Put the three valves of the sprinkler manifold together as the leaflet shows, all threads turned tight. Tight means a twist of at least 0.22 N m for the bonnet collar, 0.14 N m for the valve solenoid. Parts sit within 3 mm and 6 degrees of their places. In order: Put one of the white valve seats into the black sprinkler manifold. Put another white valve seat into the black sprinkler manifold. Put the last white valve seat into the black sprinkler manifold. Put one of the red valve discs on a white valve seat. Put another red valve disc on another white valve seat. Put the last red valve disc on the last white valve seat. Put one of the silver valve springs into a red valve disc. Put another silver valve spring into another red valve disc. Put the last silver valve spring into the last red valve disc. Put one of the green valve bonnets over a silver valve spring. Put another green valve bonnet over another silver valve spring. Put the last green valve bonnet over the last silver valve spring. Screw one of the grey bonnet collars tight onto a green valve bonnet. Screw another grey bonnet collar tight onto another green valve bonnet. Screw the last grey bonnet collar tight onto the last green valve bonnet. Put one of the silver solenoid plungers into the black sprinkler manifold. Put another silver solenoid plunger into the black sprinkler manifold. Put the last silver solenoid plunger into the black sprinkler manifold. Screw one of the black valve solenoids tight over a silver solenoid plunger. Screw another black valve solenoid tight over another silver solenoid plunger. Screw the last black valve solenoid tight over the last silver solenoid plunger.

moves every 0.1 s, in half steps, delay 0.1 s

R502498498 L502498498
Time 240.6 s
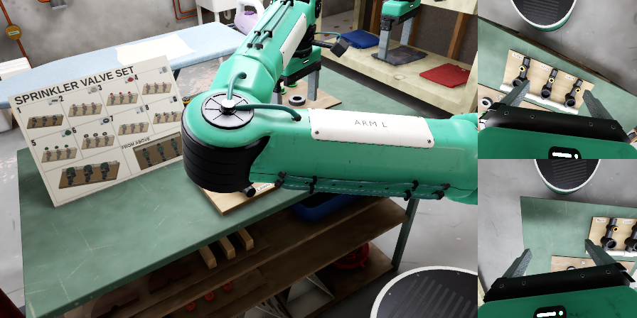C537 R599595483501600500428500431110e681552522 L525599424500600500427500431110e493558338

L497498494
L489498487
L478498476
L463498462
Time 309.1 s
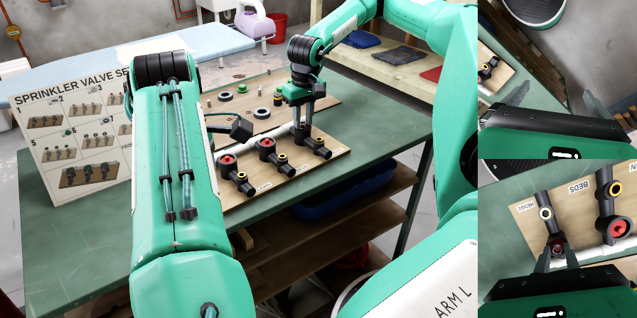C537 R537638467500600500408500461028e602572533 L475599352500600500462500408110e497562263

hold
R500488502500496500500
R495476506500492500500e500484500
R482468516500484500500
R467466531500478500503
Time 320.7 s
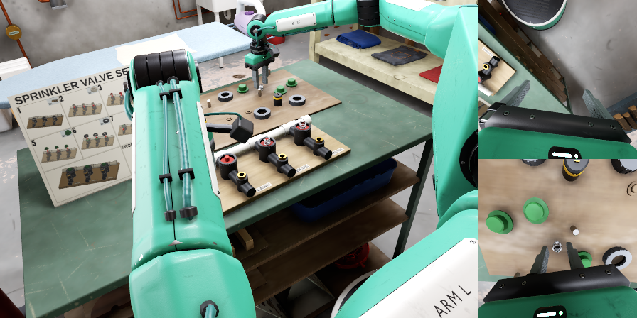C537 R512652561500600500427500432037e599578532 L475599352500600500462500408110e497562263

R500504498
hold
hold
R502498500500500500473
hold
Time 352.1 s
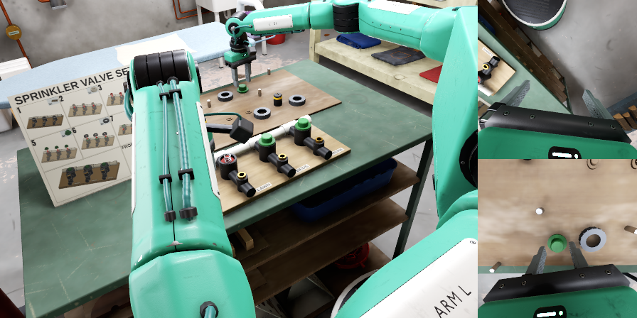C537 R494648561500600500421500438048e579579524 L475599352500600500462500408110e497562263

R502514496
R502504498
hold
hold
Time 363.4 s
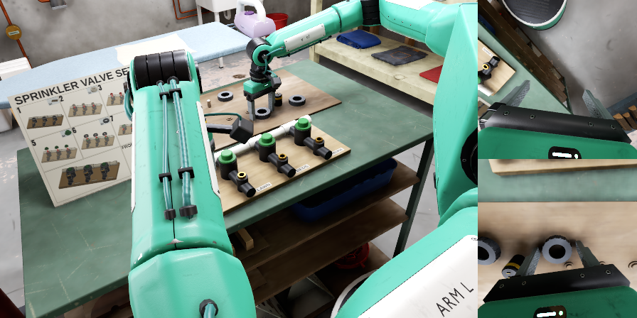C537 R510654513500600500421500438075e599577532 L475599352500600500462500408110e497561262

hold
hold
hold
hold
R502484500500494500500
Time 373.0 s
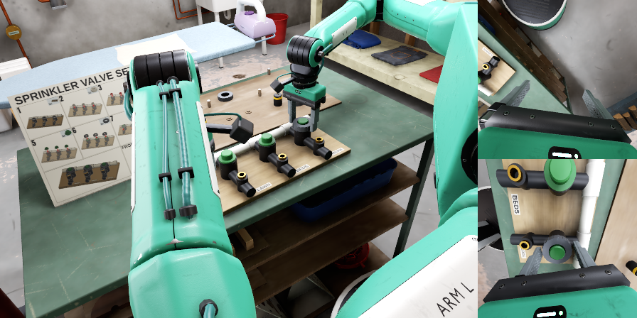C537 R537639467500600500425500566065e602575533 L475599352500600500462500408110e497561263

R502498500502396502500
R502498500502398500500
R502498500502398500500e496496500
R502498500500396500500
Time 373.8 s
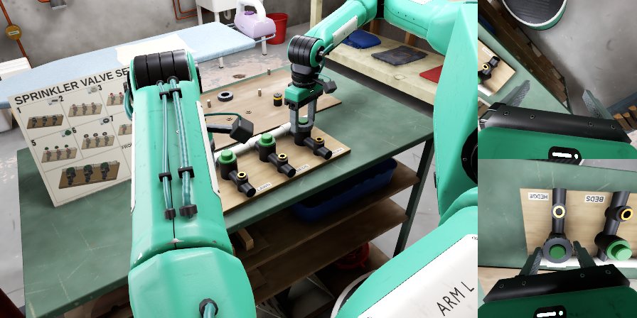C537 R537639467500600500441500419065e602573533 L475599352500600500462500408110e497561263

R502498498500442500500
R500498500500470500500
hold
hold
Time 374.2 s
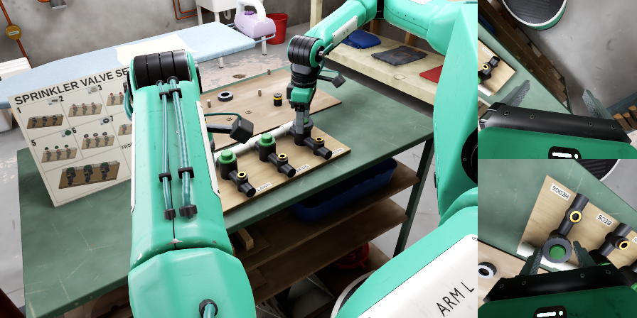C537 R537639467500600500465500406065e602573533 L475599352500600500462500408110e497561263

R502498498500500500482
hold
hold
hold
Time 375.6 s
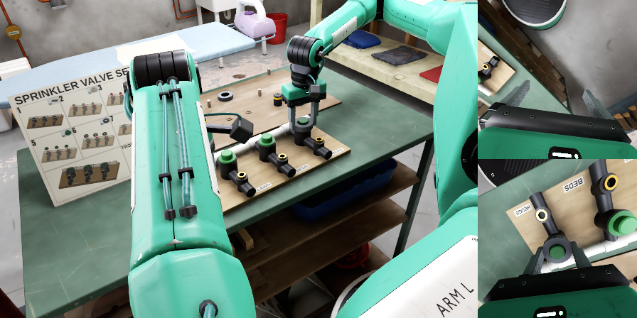C537 R537639467500600500402500480055e602574533 L475599352500600500462500408110e497561263

R502500500500602502500
R502500500500604500500e498500502
R502500500498604500500
R502500500498602502500
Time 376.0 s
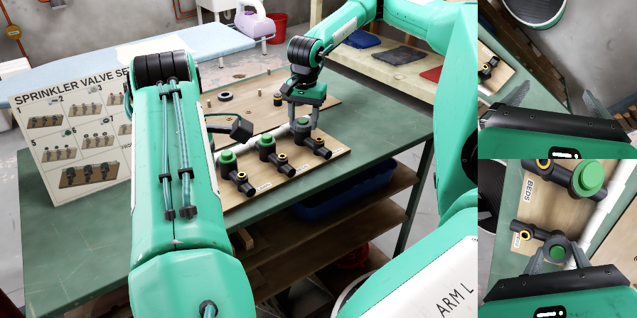C537 R537639467500600500422500563055e602574533 L475599352500600500462500408110e497561263

R502500500500604502500
R502500500500604500500e496500500
R502500500498602500500
R500500500498602500500
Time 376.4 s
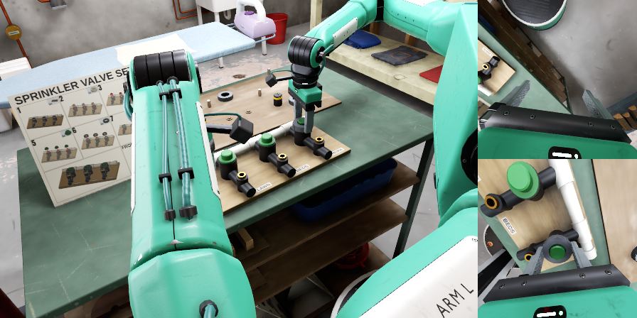C537 R537639467500600500490500599055e602575533 L475599352500600500462500408110e497561263

R502500500498604500500e498500500
R500500500498604500500
R502500500498604500500
R502500500498604502500
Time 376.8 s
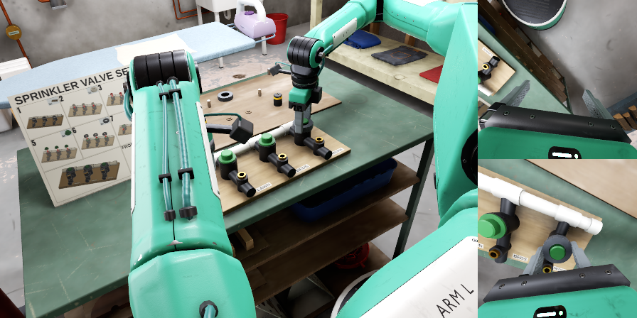C537 R537639467501600500563499577055e602576533 L475599352500600500462500408110e497561263

R502500500498602502500
R502500500498602502500e502502500
R502500500500604502500
R502498500500600500500
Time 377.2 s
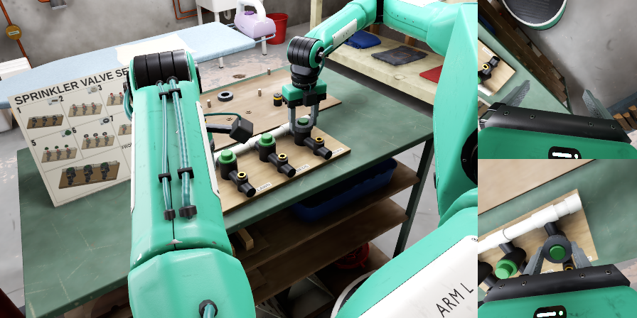C537 R537639467500600500598500520055e602577533 L475599352500600500462500408110e497561263

R502498500500582500500
R502498500500558502510e500500500
R502498500500532502500
hold
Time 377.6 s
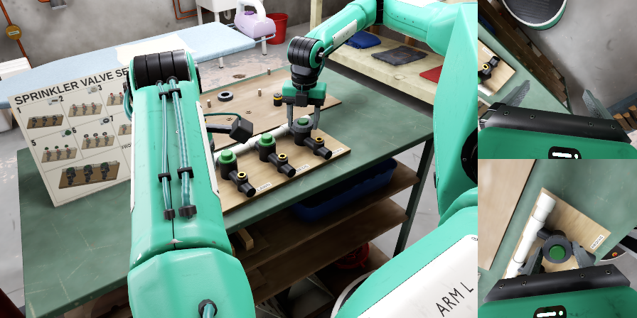C537 R537639467500600500594500466065e602577533 L475599352500600500462500408110e497561263

hold
R500500500500496500500
R502500500500478500500
R502498500500454500500
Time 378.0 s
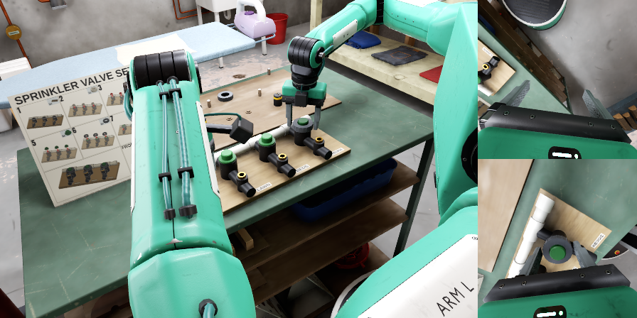C537 R537639467500600500596500471065e602577533 L475599352500600500462500408110e497561263

R502498498500428500500
R502498498502406500500e496494500
R502498500502398500500
R500498500500398500500
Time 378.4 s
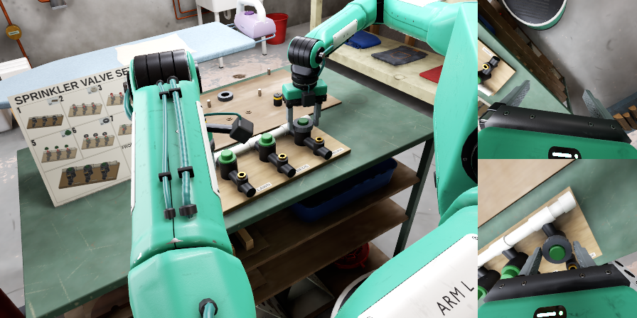C537 R537639467500600500597500526065e602577533 L475599352500600500462500408110e497561263

R502500500500398500500e498494500
R502498500502396500500
R502496498502396500500
R500498498500398500500
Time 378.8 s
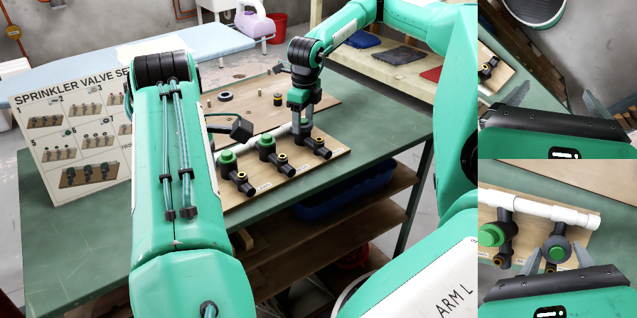C537 R537639467500600500550500587065e602576533 L475599352500600500462500408110e497562263

R502500500500398500500e498492500
R502498500500396502500
R502498500502398502500
R502500500502398500500
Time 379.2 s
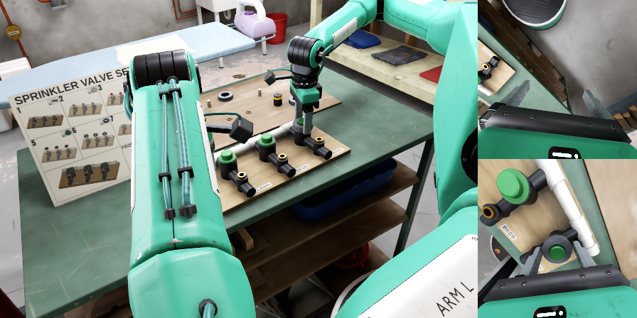C537 R537639467500600500465500594065e602575533 L475599352500600500462500408110e497561263

R500498498502396500500
R500498498500396500500e496494500
R502498500500398500500
R502498500502398500500
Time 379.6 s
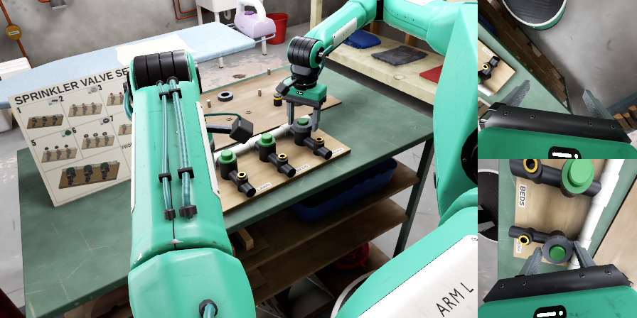C537 R537639467500600500413500550065e602574533 L475599352500600500462500408110e497561263

R502500500502398500500e494498499
R502498500500398500500
R502498500500396500500
R502498498502396500500e496496502
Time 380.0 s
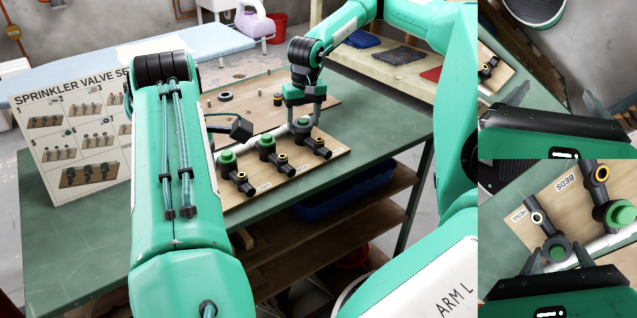C537 R537639467500600500406500465065e602574533 L475599352500600500462500408110e497561263

R502498498502398500500
R502500500502400500500
R502500500500418500500e498496500 Le498502504
R502498500500442500500
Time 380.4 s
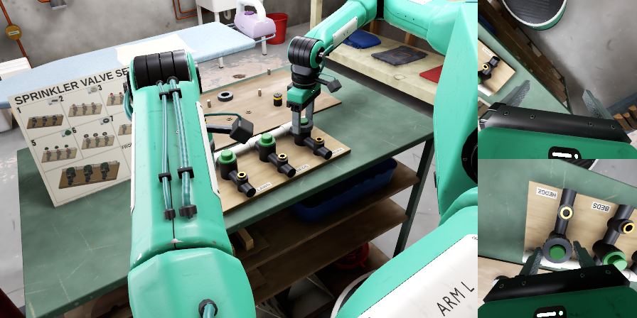C537 R537639467500600500448500415065e602574533 L475599352500600500462500408110e497561263

R500498500500470500500
R502498498500490500500
R502498498
R502498500500500500482
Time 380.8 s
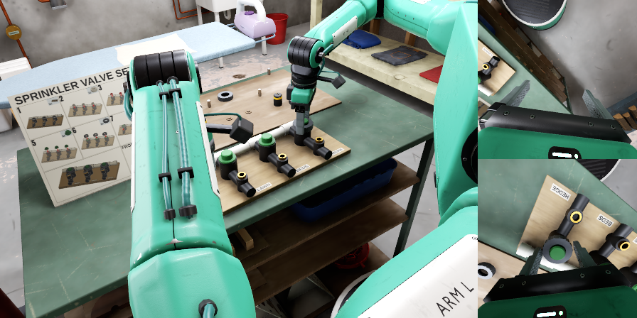C537 R537639467500600500466500406065e602573533 L475599352500600500462500408110e497561263

hold
hold
hold
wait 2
R500498500500522500500
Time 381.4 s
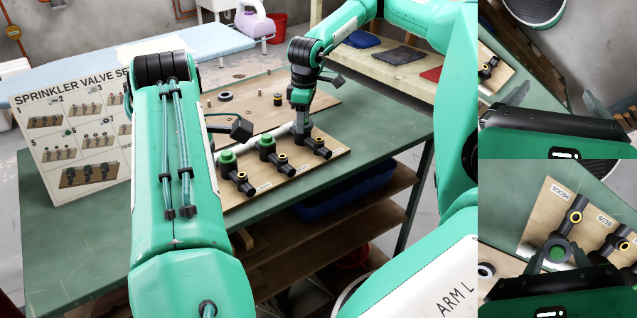C537 R537639467500600500466500406055e602573533 L475599352500600500462500408110e497561263

R500498500500548500500
R502498500500574500500
R502498500500594500500e496500500
R502498500500602500500
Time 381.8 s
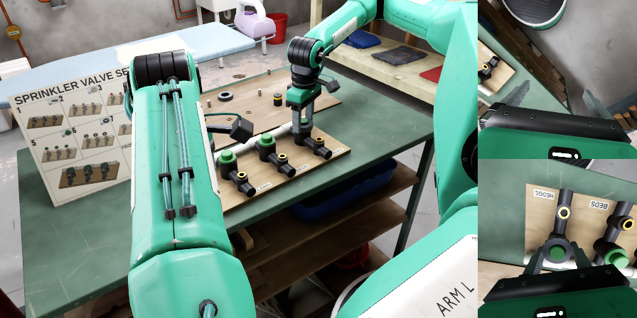C537 R537639467500600500430500429055e602574533 L475599352500600500462500408110e497561263

R502498500500602500500
R502498500500604500500e498502500 Le500500502
R502498500498604500500
R502498500498602500500
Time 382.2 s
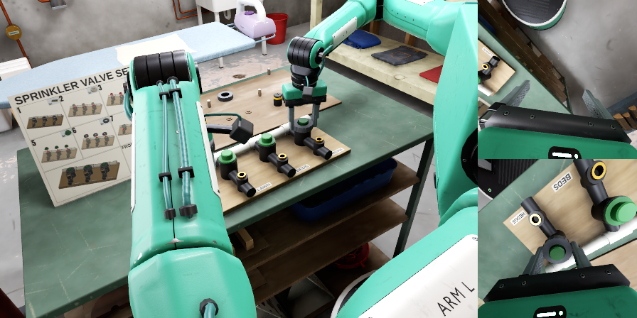C537 R537639467500600500400500500055e601574533 L475599352500600500462500408110e497561262

R502498500500602500500e498498502
R502500500500604500500
R502500500500604500500
R502500500500602500500
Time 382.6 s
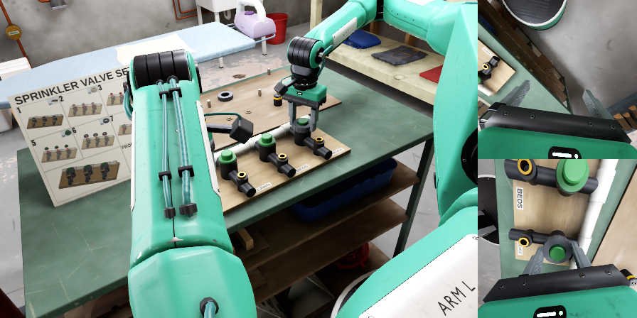C537 R537640467500600500436500577055e602575533 L475599352500600500462500408110e497560262

R502500500498602500500e500504500
R502500500498604500500
R502500500498604500500
R502500500498602500500e502502502
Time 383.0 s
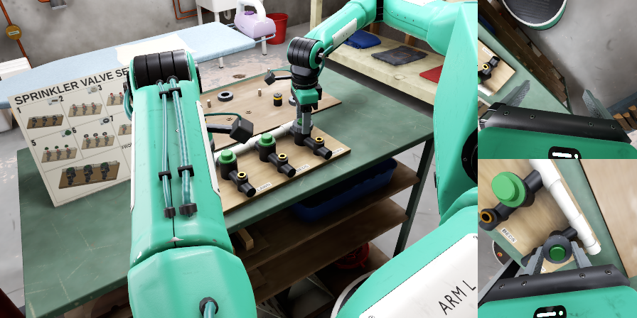C537 R537640467500600500509500600055e602576533 L475599352500600500462500408110e497560262

R502500500498604502500
R502498500498604502500
R502498500498602502500
R502498500498604502500e498500498
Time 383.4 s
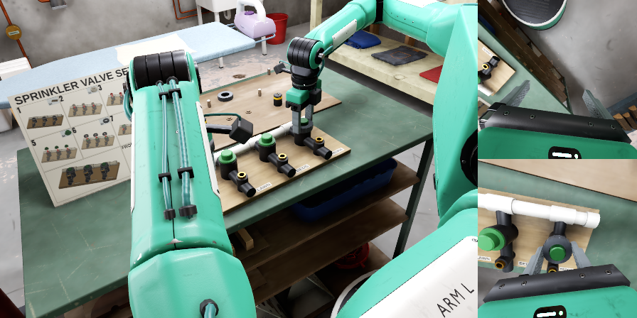C537 R537640467500600501577499564055e602577533 L475599352500600500462500408110e497561263

R502498500498604502500
R502498500498602502500
R502498500498598502500
R502498500500582502500e500502500
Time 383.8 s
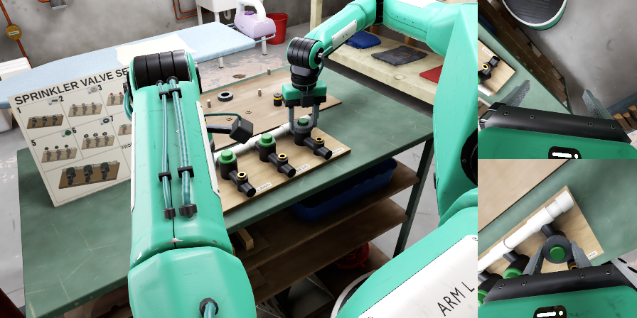C537 R537640467500600500600500501055e602577533 L475599352500600500462500408110e497561262

R502498500500558502510
R502498500500532502500
hold
hold
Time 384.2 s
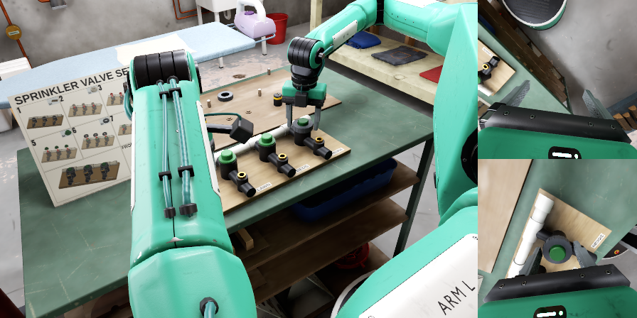C537 R537640467500600500593500464065e602578533 L475599352500600500462500408110e497560262

R500500498500496500500
R500500498500478500500
R502498500502454500500
R502498500502428500500e496494500
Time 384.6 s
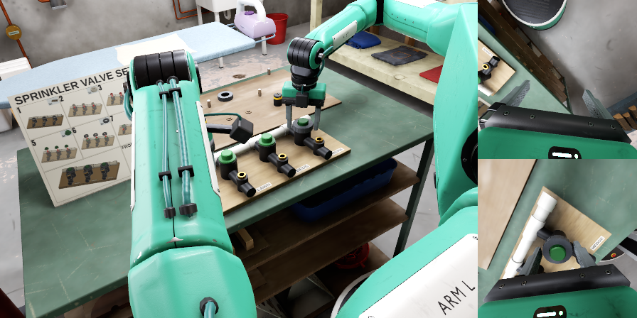C537 R537640467500600500598500481065e602578533 L475599352500600500462500408110e497560262

R502498498500408500500
R502498498500398500500
R502498500502396500500e500494502
R502498500502396500500
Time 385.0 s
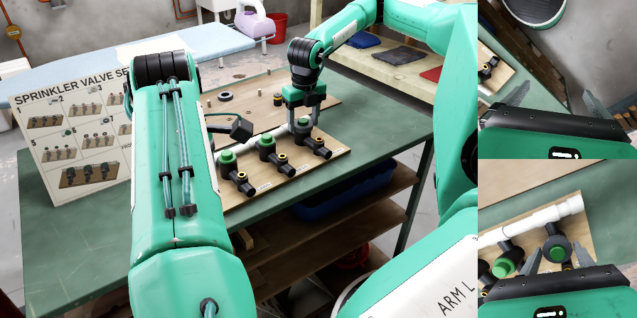C537 R537640467500600500585500552065e602577533 L475599352500600500462500408110e497560262

R500498498500398500500
R500500500500398500500e498498500
R502498500502396502500
R502498500502396502500
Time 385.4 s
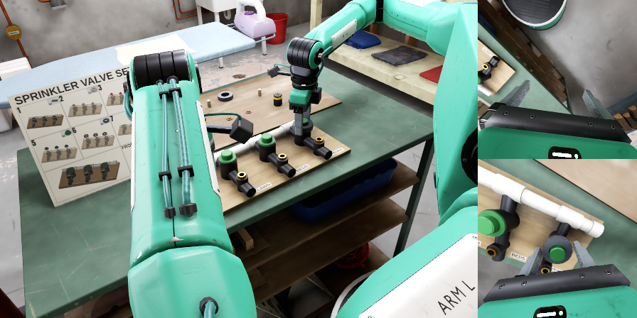C537 R537640467500600500523500597065e602576533 L475599352500600500462500408110e497560262

R502500498500398500500e494494497
R502498500500398500500
R502498500502396500500
R502498500502396500500
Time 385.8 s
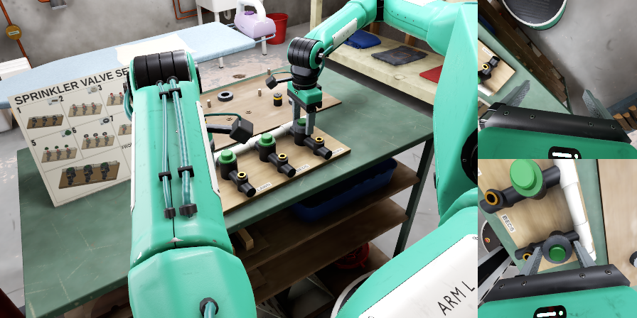C537 R537640467500600500447500585065e602575533 L475599352500600500462500408110e497560262

R502498498502398500500e496496500
R502498500500398500500
R502498500500396500500
R502500500502396500500e496496500
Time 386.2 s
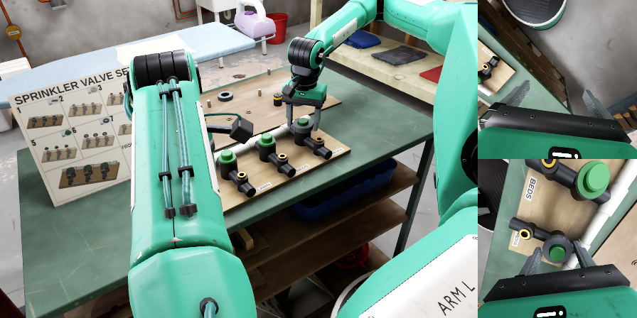C537 R537640467500600500405500532065e602575533 L475599352500600500462500408110e497560262

R500498500502398500500
R500498498500398500500
R502500498500396500500e496496500
R502500500502396500500
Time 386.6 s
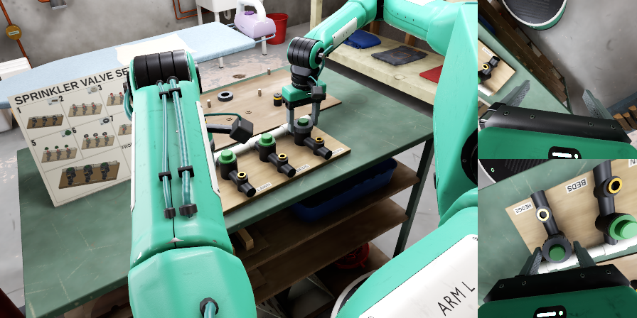C537 R537640467500600500410500456065e602574533 L475599352500600500462500408110e497560262

R502498500502402500500
R502498498500420500500
R502498500500442500500
R502498500500468500500e496494500 Le500500502
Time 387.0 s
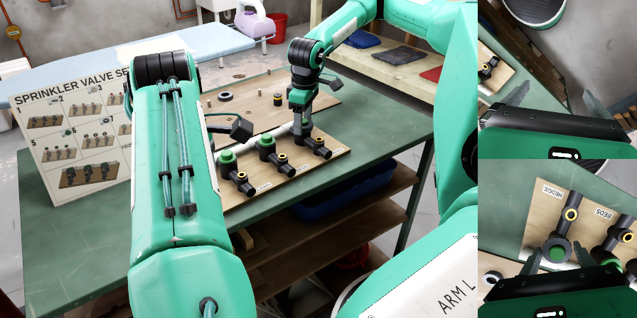C537 R537640467500600500461500408065e602574533 L475599352500600500462500408110e497560262

Le498506502
hold
R502498500502500500482
R502500500
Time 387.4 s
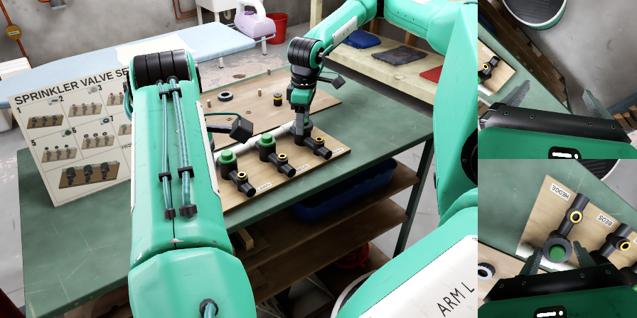C537 R537640467500600500465500406065e602572533 L475599352500600500462500408110e497561263

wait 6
R502500500
hold
hold
R502500502500522500500
R502500502500546500500
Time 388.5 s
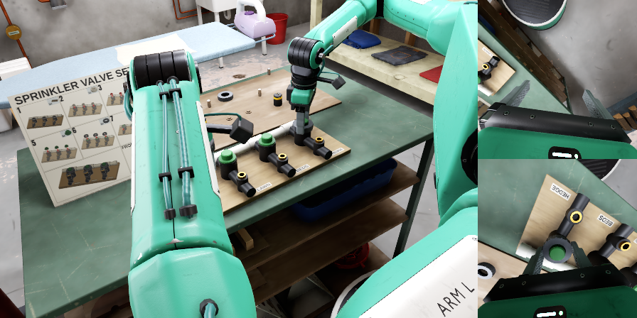C537 R537640467500600500464500407055e601572533 L475599352500600500462500408110e497561263

R502500500498570500500
R502500500498590500500
R502500500498600500500
R502500500500602502500e500502502
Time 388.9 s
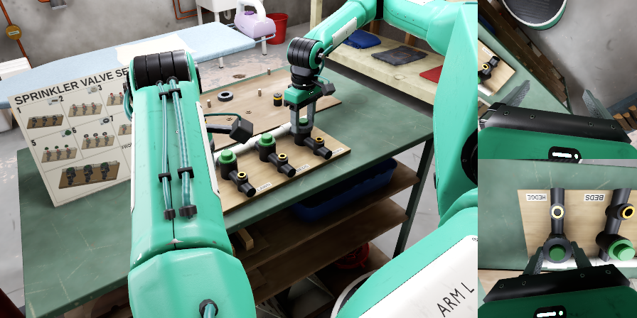C537 R537640467500600500419500442055e602574533 L475599352500600500462500408110e497561262

R502500500500600502500
R502500500498598502500
R502500500498598502500e500500500
R502500500500600502500
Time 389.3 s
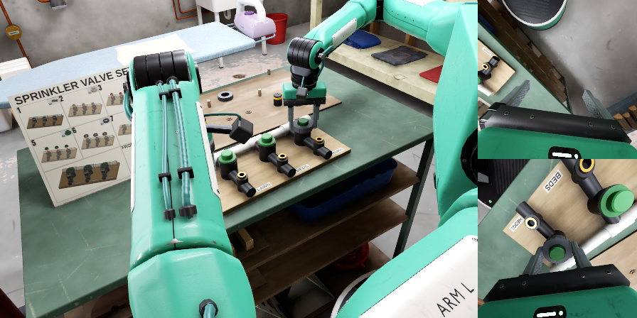C537 R537640467500600500403500523055e602574533 L475599352500600500462500408110e497561263

R502500500500600500500
R502500500500600500500
R502500500500600500500e500500502
R502500500500600500500
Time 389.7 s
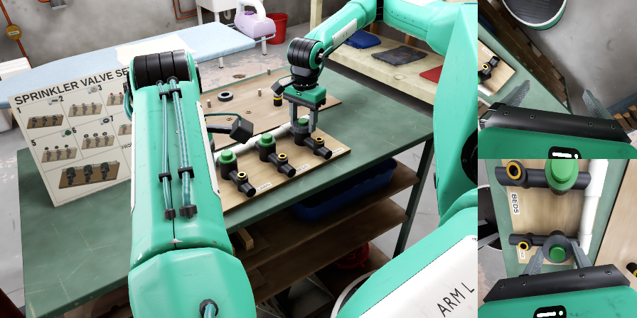C537 R537640467500600500446500584055e602575533 L475599352500600500462500408110e497561263

R502500502498598500500
R502500502498598502500
R502500500498600500500e500504500
R502500500498600500500
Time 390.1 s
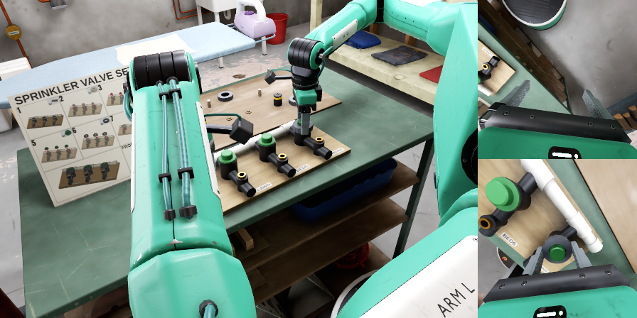C537 R537640467500600500509500600055e602576533 L475599352500600500462500408110e497561263

R502500500498600500500
R502500502498596500500e500500500
R502500502500578502500
R502500502500558502500
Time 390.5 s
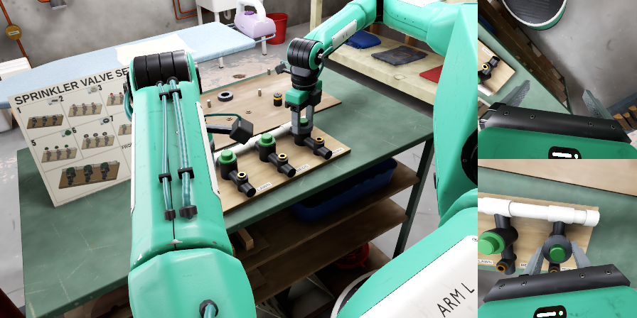C537 R537640467501600500573500569055e602576533 L475599351500600500462500408110e497561262

R502500502500544502500
R502500502500536502500
R502500502500532500500
R502500502498532502500
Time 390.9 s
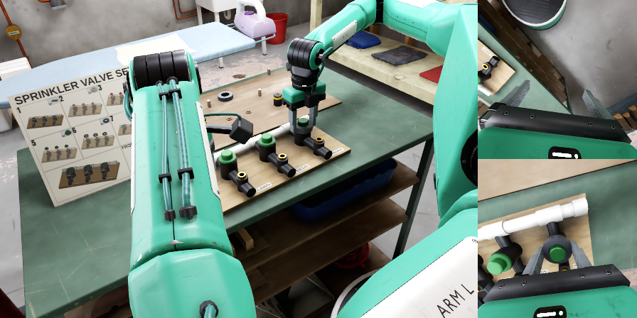C537 R537640467500600500592500539055e602577533 L475599352500600500462500408110e497561263

R502500502500532502500
R502500502500532500500
R502500502500532500500
R502500502500530500500
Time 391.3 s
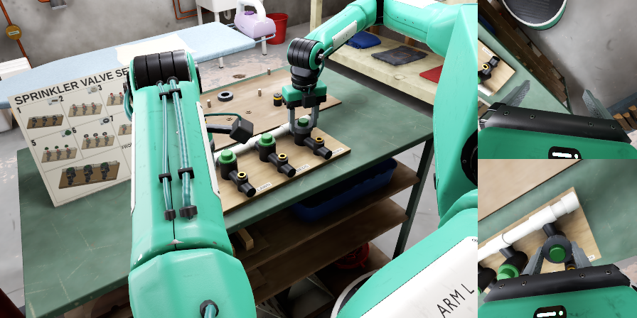C537 R537640467500600500598500519055e602578533 L475599352500600500462500408110e497561263

R502500500500520500500
hold
hold
R502500500500502500515
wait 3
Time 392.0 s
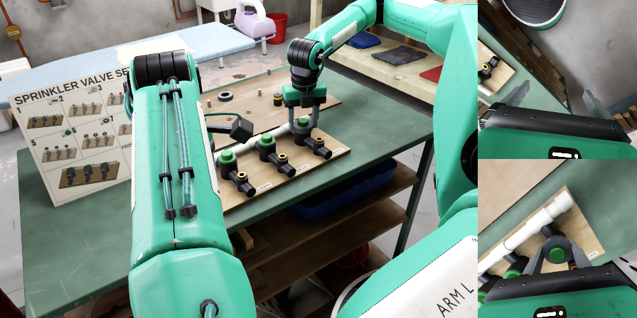C537 R537640467500600500600500508056e602578533 L475599352500600500462500408110e497561263

hold
hold
R502496498
R502486498500492502500
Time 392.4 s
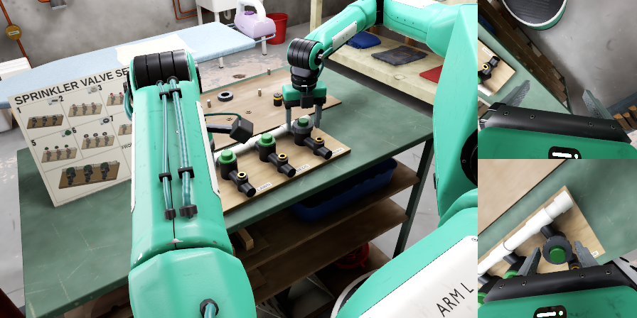C537 R537640467500600500600500507071e602578533 L475599352500600500462500408110e497561263

R502474502500482502500e502484500
R503460512500466500500e510478503
R504450524502450500500e518478506
R506456545502438500500e537482508
